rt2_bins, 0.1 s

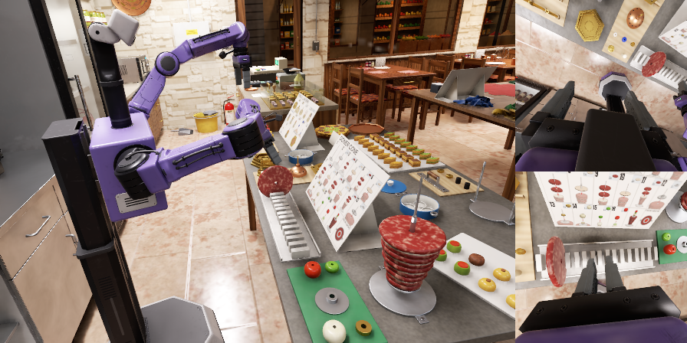R 548 -74 231, 37 -30 -88, -15 -95 26, 19. L 577 318 457, 0 0 -100, 0 -100 0, 94. Base. Camera 85 -1065 693, 33 85 -42, 92 -39 -6

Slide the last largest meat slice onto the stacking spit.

0 127 146 126 141 128 123 204 128 128 128 128 128 128 0 128 128 128
